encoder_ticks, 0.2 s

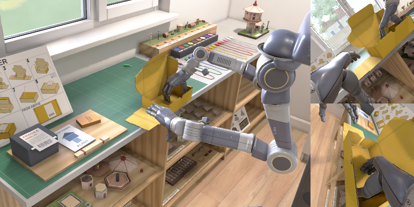R joints 10 39 -34 65 45 -69 -44, 570 -37 778, 2 0 -100, 49 87 1, 55, tips 18 9 125, 21 79 126, 4 79 125, -12 79 122, -28 81 109. L joints 24 -13 -7 100 62 -38 -70, 483 190 782, 55 -18 -82, -78 24 -58, 96, tips 15 23 117, 22 -117 117, 4 -118 118, -13 -118 115, -27 -113 96. Torso joints 547. Base. Camera -199 1167 1572, 51 -70 -50, -78 -62 6
2166,2491,1662,2784,2560,1261,1552,55,18,9,125,21,79,126,4,79,125,-12,79,122,-28,81,109,2324,1898,1971,3190,2758,1619,1251,96,15,23,117,22,-117,117,4,-118,118,-13,-118,115,-27,-113,96,547,0,0,2048

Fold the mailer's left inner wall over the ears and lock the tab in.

2168,2475,1661,2772,2561,1274,1538,50,17,19,124,21,74,125,4,77,124,-12,79,122,-28,81,109,2405,1823,1975,3124,3053,1589,906,96,15,27,114,21,-122,114,4,-122,115,-13,-122,112,-28,-118,92,546,0,0,2048
